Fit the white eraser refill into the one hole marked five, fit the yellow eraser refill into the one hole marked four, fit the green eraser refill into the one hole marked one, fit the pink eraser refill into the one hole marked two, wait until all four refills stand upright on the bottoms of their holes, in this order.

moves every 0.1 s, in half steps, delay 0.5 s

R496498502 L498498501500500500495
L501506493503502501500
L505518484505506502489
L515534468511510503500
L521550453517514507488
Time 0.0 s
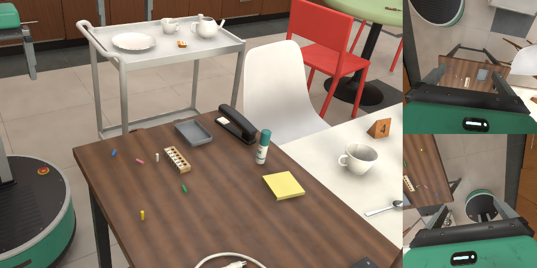C536 R414588393500600500415500448110e323534372 L456586475499600500585501553110e471570558

L525560444520516508500
R497498499 L527562443520518508488
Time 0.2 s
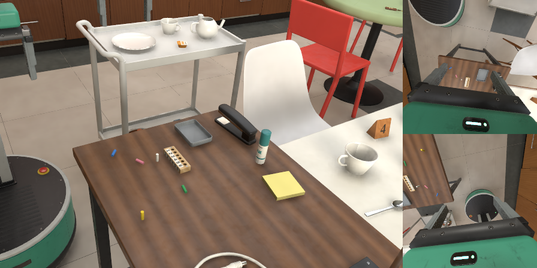C536 R414588393500600500415500448110e323534372 L456586475499600500585501552105e471570558

L529564442520518508500
L528566441519518506488
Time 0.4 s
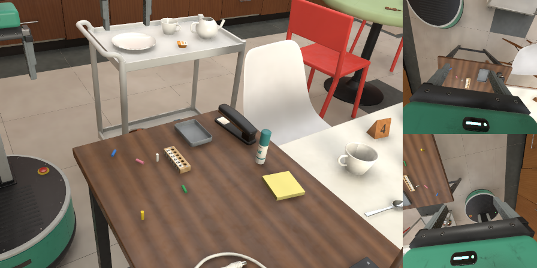C536 R414588393500600500415500448110e323534372 L458590471497600504587500549094e473572552

L528566441519518506500
L528564441521518505488
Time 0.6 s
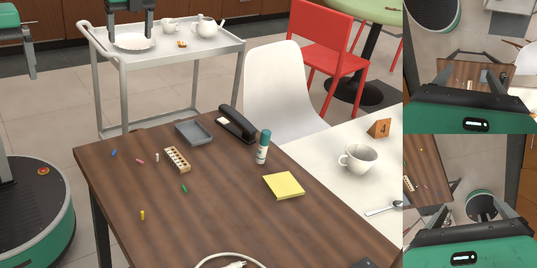C536 R414588393500600500415500448110e323534372 L461597465494599512590500543082e475573545

L528564441520518503500
L528564441520518503489
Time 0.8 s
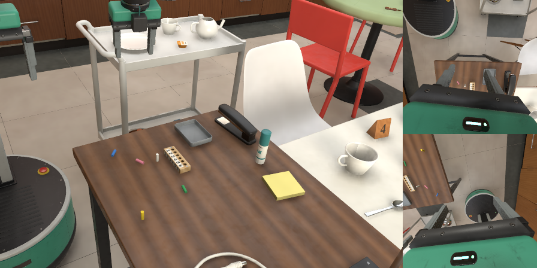C536 R414588393500600500415500448110e323534372 L464603460493598519592500539070e476574541

L528566441520518503500e495490399
L527566439520520503489e489482395
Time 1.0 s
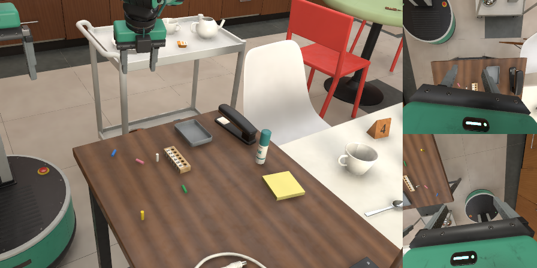C536 R414588393500600500415500448110e323534372 L468612452491595529595500531058e479575528

L524562442520518503500e483478392
L523558448519516502500e477474390
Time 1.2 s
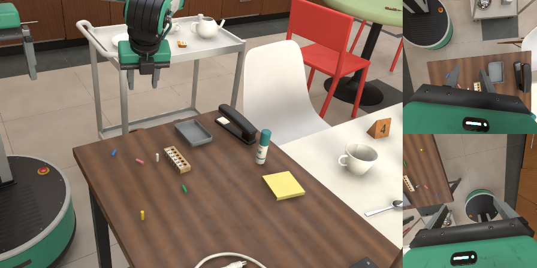C536 R414588393500600500415500448110e323534372 L472619445492593537597499524046e479576518

L519546459513514500500e476480409
Re505500502 L511532474506508499500e480486439
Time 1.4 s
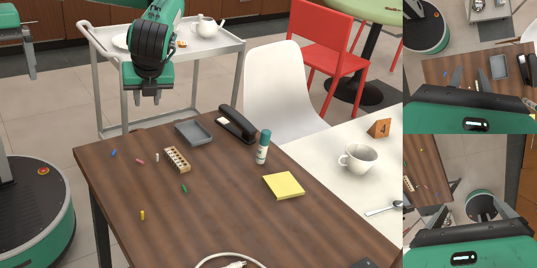C536 R414588393500600500415500448110e323534372 L475627439493589545598500517035e479575507

L503520489502504499500e488496468
L501512497500502500497e494504483
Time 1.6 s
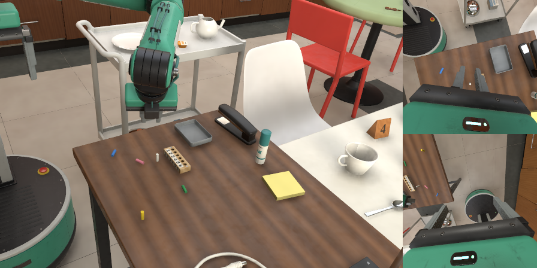C536 R414588393500600500415500448110e323533372 L478634432494585552599500510024e477573496

L498506501e497506490
Le496500493
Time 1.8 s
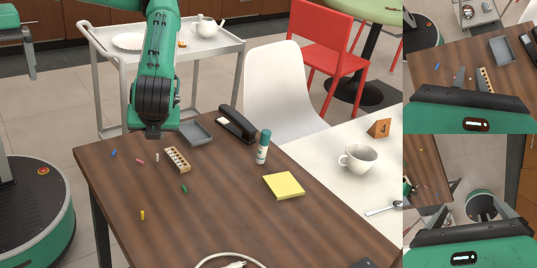C536 R414588393500600500415500448110e323534372 L480639428496582557600500506024e476571490

hold
hold
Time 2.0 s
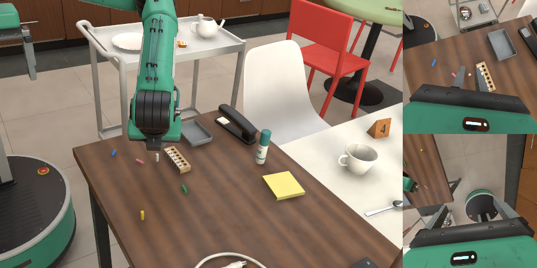C536 R414588393499600500415500448110e323533372 L482643426498581559600500504024e473569482

hold
L498498501
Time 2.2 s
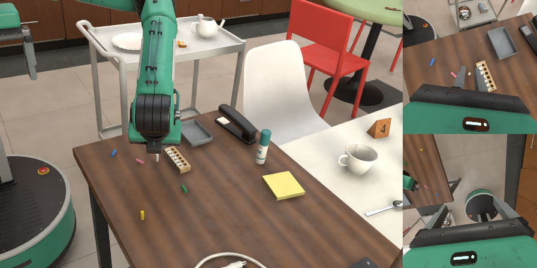C536 R414588393500600500415500448110e323534372 L482644426498581559600500503021e473570482

hold
hold
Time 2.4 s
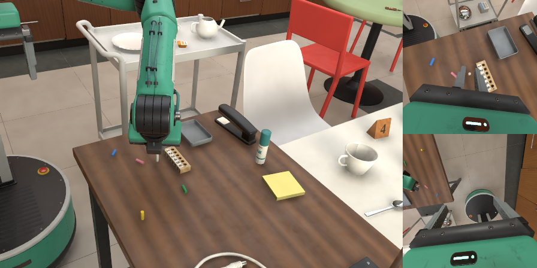C536 R414588393500600500415500448110e323533372 L482644426498581559600500503021e473569482

hold
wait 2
L496494502
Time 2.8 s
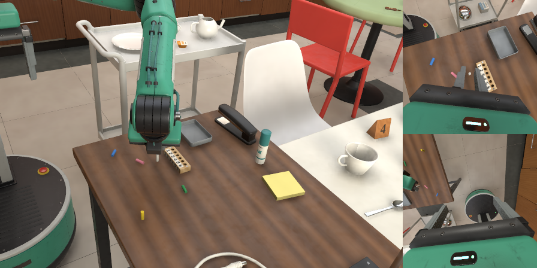C536 R414588393500600500415500448110e323533372 L482644426498581559600500503021e473569482

L495494503
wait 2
L498500501
L502510499
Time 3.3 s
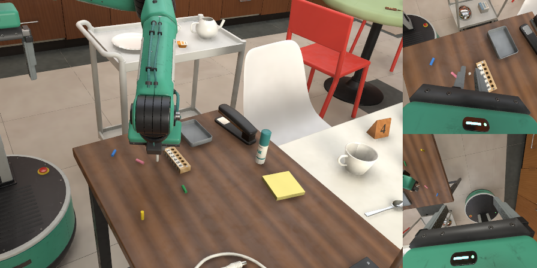C536 R414588393500600500415500448110e323533372 L482644426498581559600500503021e473569482

L504522498
L500526500
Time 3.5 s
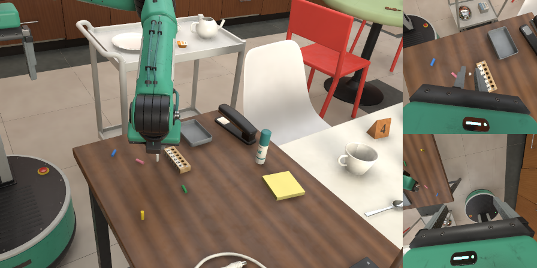C536 R414588393500600500415500448110e323533372 L481644426498581559600500503021e473569482

L498522501
L498512501
hold
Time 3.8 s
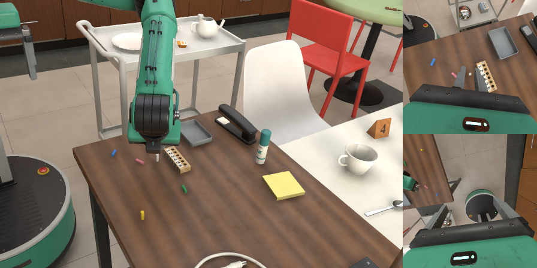C536 R414588393500600500415500448110e323533372 L482644426498581559600500503021e473569482

hold
L498496501499500498479
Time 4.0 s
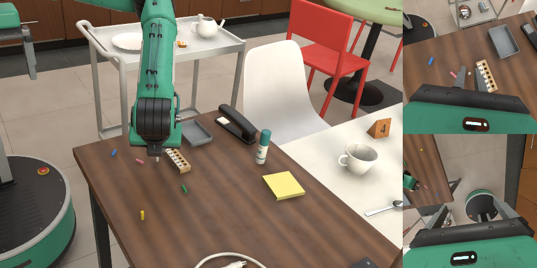C536 R414588393500600500415500448110e323533372 L482647426498581559600500504021e473571481

hold
hold
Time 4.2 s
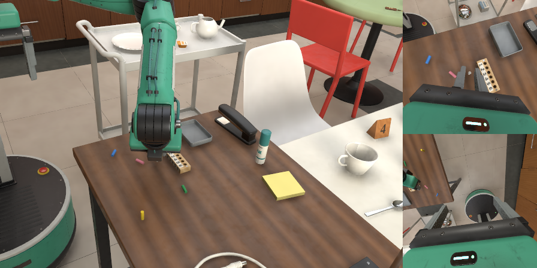C536 R414588393500600500415500448110e323533372 L482650426498581559600500504021e473572481

hold
hold
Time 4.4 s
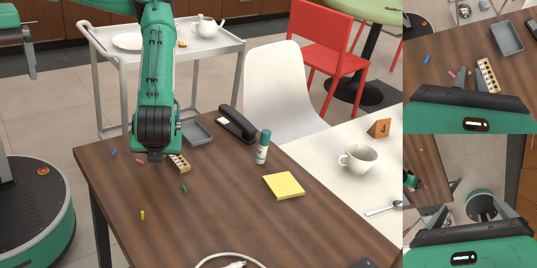C536 R414588393500600500415500448110e323533372 L482650426498581559600500503021e473572481

hold
L496478502500502500500
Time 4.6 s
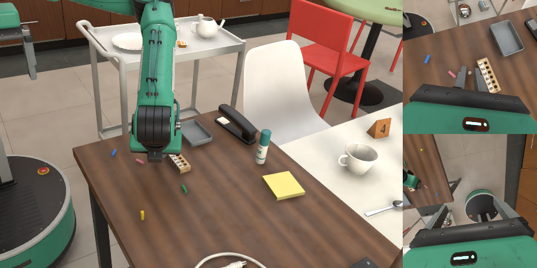C536 R414588393500600500415500448110e323533372 L482650426498581559600500503009e473572481

L500460500500506500500
L516454496500526500500
L535458493500548500500
L546474492500562500500e498474496
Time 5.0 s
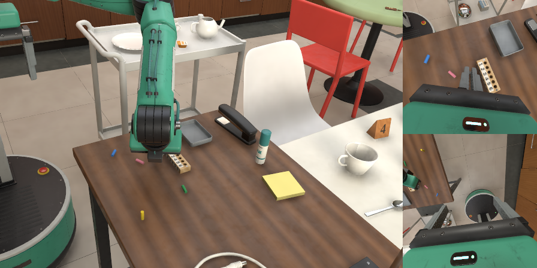C536 R414588393500600500415500448110e323533372 L483650426498581559600500503006e473572481

L550490492500570500500e501478506
L549496490500568500500e503484510
